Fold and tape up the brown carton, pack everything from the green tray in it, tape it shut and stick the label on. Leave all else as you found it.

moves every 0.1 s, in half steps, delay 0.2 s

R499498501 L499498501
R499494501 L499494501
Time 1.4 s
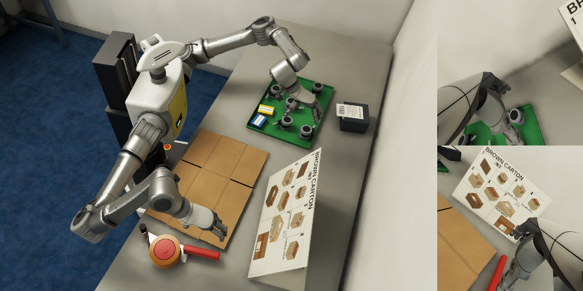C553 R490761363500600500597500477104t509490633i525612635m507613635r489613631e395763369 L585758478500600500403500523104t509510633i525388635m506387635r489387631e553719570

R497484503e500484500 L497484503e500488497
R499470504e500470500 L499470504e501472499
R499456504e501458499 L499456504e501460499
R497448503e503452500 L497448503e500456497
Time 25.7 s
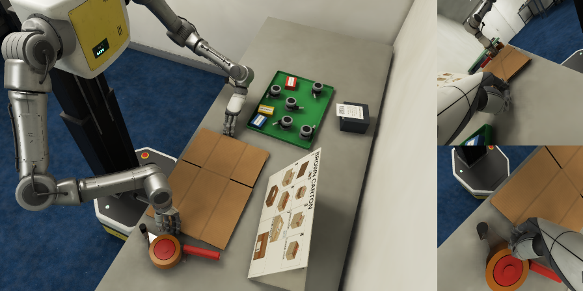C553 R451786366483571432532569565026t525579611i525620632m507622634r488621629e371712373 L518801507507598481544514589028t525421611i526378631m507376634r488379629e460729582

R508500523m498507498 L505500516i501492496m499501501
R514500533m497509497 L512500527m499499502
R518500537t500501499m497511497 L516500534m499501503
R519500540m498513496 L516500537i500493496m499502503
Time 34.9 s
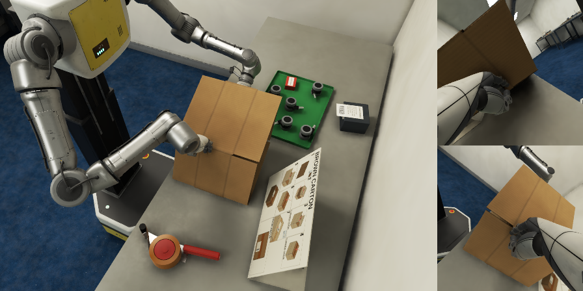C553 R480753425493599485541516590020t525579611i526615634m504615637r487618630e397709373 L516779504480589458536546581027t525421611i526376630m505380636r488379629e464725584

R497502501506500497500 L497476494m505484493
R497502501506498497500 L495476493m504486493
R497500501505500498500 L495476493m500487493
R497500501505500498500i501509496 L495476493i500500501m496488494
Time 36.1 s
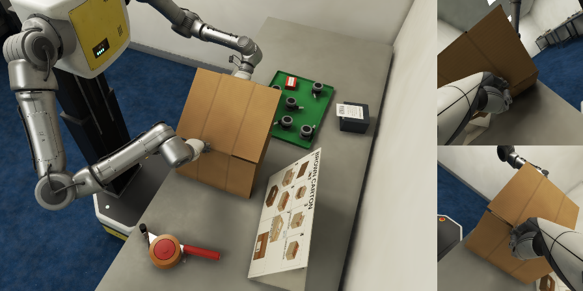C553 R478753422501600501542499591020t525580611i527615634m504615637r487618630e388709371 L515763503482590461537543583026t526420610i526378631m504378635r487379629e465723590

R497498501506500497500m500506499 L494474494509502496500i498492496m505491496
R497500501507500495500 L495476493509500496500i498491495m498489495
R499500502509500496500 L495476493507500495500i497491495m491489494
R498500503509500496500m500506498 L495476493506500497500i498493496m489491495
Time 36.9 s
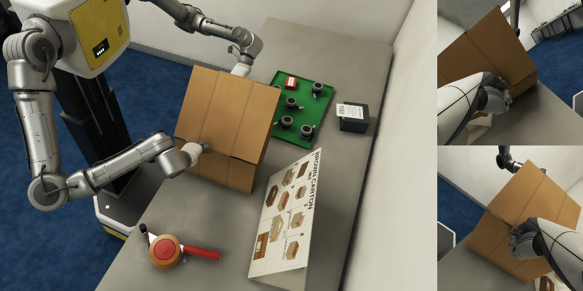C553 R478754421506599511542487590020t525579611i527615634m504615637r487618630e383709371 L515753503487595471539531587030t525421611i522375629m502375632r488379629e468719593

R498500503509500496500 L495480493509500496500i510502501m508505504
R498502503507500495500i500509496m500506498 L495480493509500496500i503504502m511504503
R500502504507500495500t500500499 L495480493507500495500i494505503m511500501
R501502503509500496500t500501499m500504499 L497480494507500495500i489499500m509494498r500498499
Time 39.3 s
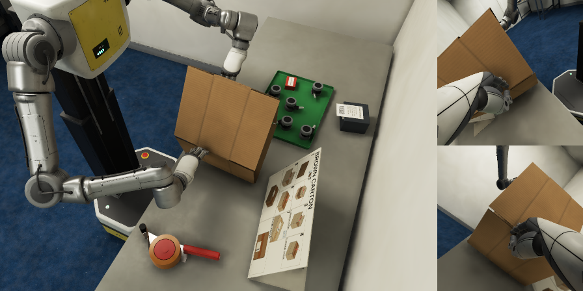C553 R478761422519589542537454580022t525579612i526618632m504616637r487617630e376717378 L513729498502600504541496591027t525421611i524379631m500379632r487378629e486709589

R502504508507498495500t500501498m500507498 L494488490508502498500t500499499i501500500m511504504
R502504505509500496500t500500499m500506498 L493488492509502496500i494496499m510503503
Rt500500501m500505499 L495490493i489494498m505497501
Rt500499502m500504499 Lt500500499i490489495m498492498
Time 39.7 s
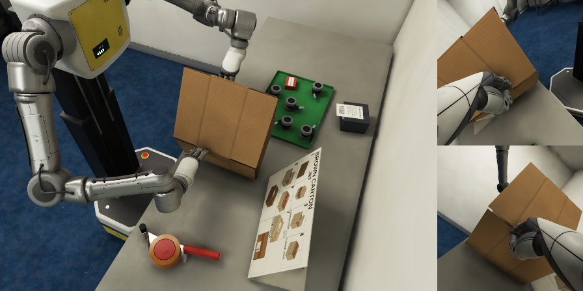C553 R478763423521586547535448578022t525579610i526618632m504617637r487619629e376719380 L512726497504600509541490591023t525421611i534381632m510382636r487379629e490707586

R500496504501500498500 Li490484491m489489495
Lt500501502i490483490m489492495
Ri501507497r500501500 Lt500501502i494485491m489493494
R502492505m500507498 Li503484491m491496495
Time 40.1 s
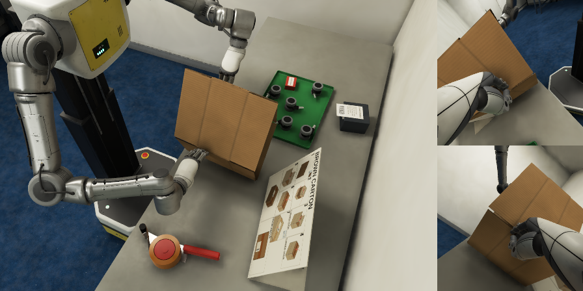C553 R478764423522584549536446576022t525579611i526618632m504616637r487617630e376719381 L512724496505599511542488590027t526421610i521378631m507377635r488379629e491706585

Li513486492m498499498
L497502496503498499500i513488493m505502502
R501496507505498496500 L494498494505498498500i513491494m507504504
R502500508507498495500r500501500 L493492492508500498500i510494496
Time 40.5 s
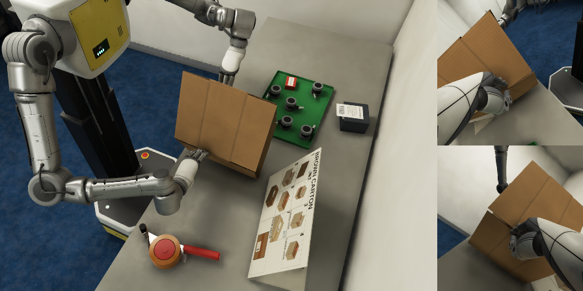C553 R478764423522584549536446576021t525579611i526616633m504615637r487617630e376719381 L512724496505599511542488590032t525421612i526373629m499373630r487379629e491706585

R502504508507500495500m500507498r500502499 L493490487509500496500i502496498m503503502
R502504508507500495500m500506499 L495488488509500496500i490498499
R502504508507500495500 L494488490507500495500i489498500
R501504507507500495500i501509496 L494488490507498495500i489497499e522480485
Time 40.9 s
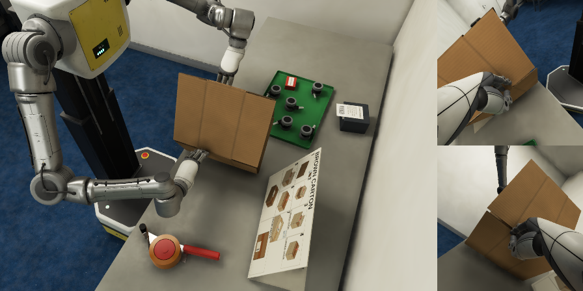C553 R479765423524582553534442574022t525579611i526616633m504616637r487619630e377721382 L511722495507599516541483589028t525421612i535377630m506378634r487379629e494704583

R501506507509500496500t500501499 L494490490509498496500i489497498m500499500e527472488
R501506507509500496500 L494492490509500496500i490492495m500497499e527472488
R502506508507500495500r500500501 L494492490507500495500t500499499i495489493m501495498
R502506508507500495500t500500499 L494492490507500495500i503487493m502493498
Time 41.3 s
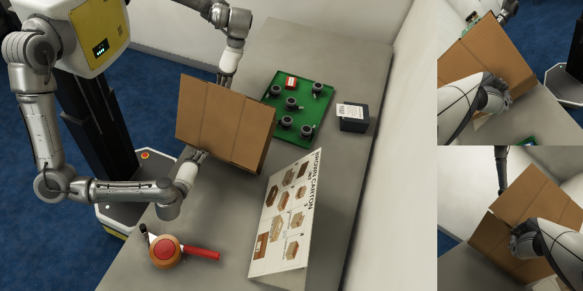C553 R479767424526578557533437570023t525579611i526619632m503617637r487618629e377722385 L511720493509597521541477588026t525421612i520380632m506380635r488379629e498700580

R502506508509500496500t500500499m500506498r500501500 L492492489509500496500i511490496m503493498e521484479
R502506508507498495500 L492492489509500496500t500500499i511499500m502495499e523476483
R502506508505498496500t500499501m500506498 L494494490508500498500t500500499i511505503m500497500e522474485
R502506508504500497500t500499502 L495496488506500497500i508509504m497499500e520476484
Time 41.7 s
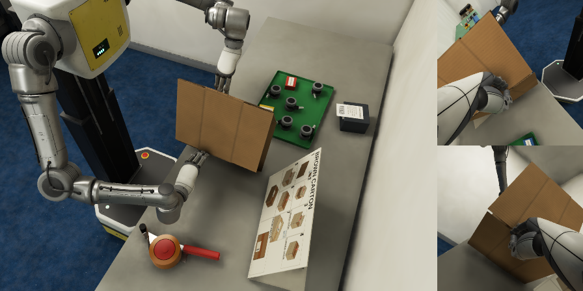C553 R479770425528574562531432567021t526580610i526617633m504616637r486618630e379724388 L510718492512596527540470587029t525421611i525376630m508376634r488379629e503696577

R502506505504500497500 L495496488506498497500t500500501i502508503m495497499e521476482
R502506505 L494496490507500495500i495500500m494495498e521476482
R502506505 L494496490509500496500i494492497m495491497e520476481
R502506505 L494496490508500498500i495490496m499488495e518476480
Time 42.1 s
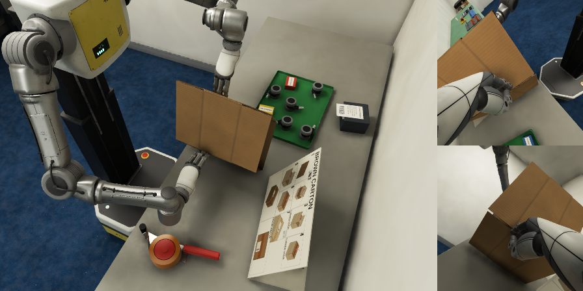C553 R480772426529572564530430565024t525579611i526619632m504617636r486619630e381725390 L509716490514594532539465585020t525421611i532388635m505381635r488379629e507691575

R502504505501500498500 L494496490506500497500i498492496m504486494e515484481
R502504505 L494498490505500498500i498493496m508486494
R502504505 L493502492503500499500i499494497m511486495
R502504505 L493502492i500496498m509490497
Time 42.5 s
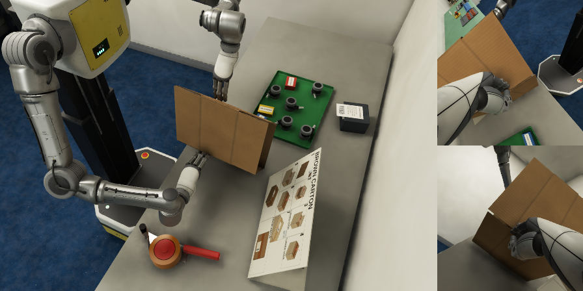C553 R480775427529572564530430565024t525579612i526619632m504617636r486618630e382726391 L508715488517592536538460583026t525421611i526380632m505377633r487379629e511686572

R503504506 L493504492m504494499
R503504506m501504499 L495504493m496498501
R502506505 L495504493i500498499m489500502
R501508503t500501499 L496504491m489501503
